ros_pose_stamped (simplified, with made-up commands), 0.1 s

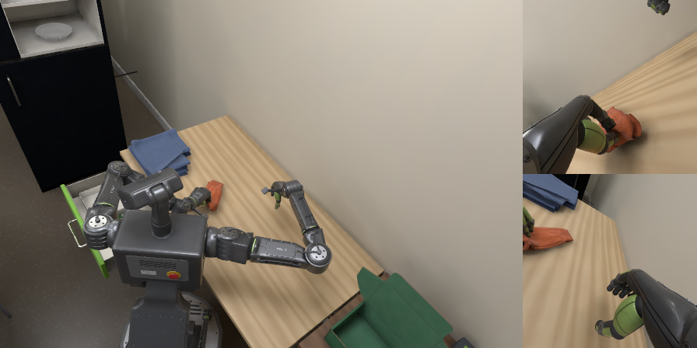R 373 -419 989, -1 0 -100, 99 17 -1, 57, tips 15 10 125, 21 83 125, 4 83 125, -12 84 121, -27 86 109. L 420 -115 873, 41 -21 -89, -79 41 -46, 3, tips 15 -33 125, 21 -51 126, 8 -51 126, -13 -49 123, -27 -49 109. Base. Camera -652 -202 2217, 69 -9 -72, 2 -99 14
right_pose: {position: {x: 0.3731, y: -0.4189, z: 0.9894}, orientation: {x: -0.644, y: -0.765, z: 0.003, w: 0.001}}
right_gripper: {position: 0.0574}
right_thumb: {thumb_x: 0.0150, thumb_y: 0.0105, thumb_z: 0.1247}
right_index: {index_x: 0.0210, index_y: 0.0828, index_z: 0.1253}
right_middle: {middle_x: 0.0038, middle_y: 0.0829, middle_z: 0.1250}
right_ring: {ring_x: -0.0122, ring_y: 0.0836, ring_z: 0.1213}
right_little: {little_x: -0.0274, little_y: 0.0857, little_z: 0.1089}
left_pose: {position: {x: 0.4204, y: -0.1145, z: 0.8727}, orientation: {x: -0.502, y: 0.832, z: -0.201, w: 0.122}}
left_gripper: {position: 0.0026}
left_thumb: {thumb_x: 0.0148, thumb_y: -0.0334, thumb_z: 0.1250}
left_index: {index_x: 0.0213, index_y: -0.0509, index_z: 0.1258}
left_middle: {middle_x: 0.0076, middle_y: -0.0511, middle_z: 0.1264}
left_ring: {ring_x: -0.0130, ring_y: -0.0490, ring_z: 0.1227}
left_little: {little_x: -0.0271, little_y: -0.0488, little_z: 0.1090}
base: {forward: 0.0000, left: 0.0000, turn_left: 0.000}

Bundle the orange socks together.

right_pose: {position: {x: 0.3731, y: -0.4190, z: 0.9896}, orientation: {x: -0.644, y: -0.765, z: 0.003, w: 0.001}}
right_gripper: {position: 0.0573}
right_thumb: {thumb_x: 0.0153, thumb_y: 0.0099, thumb_z: 0.1243}
right_middle: {middle_x: 0.0038, middle_y: 0.0830, middle_z: 0.1250}
right_ring: {ring_x: -0.0122, ring_y: 0.0837, ring_z: 0.1213}
left_pose: {position: {x: 0.4101, y: -0.1110, z: 0.8618}, orientation: {x: -0.503, y: 0.830, z: -0.207, w: 0.123}}
left_gripper: {position: 0.0000}
left_thumb: {thumb_x: 0.0206, thumb_y: -0.0761, thumb_z: 0.1030}
left_index: {index_x: 0.0187, index_y: -0.0267, index_z: 0.1138}
left_middle: {middle_x: 0.0050, middle_y: -0.0390, middle_z: 0.1193}
left_ring: {ring_x: -0.0125, ring_y: -0.0466, ring_z: 0.1217}
left_little: {little_x: -0.0270, little_y: -0.0488, little_z: 0.1090}
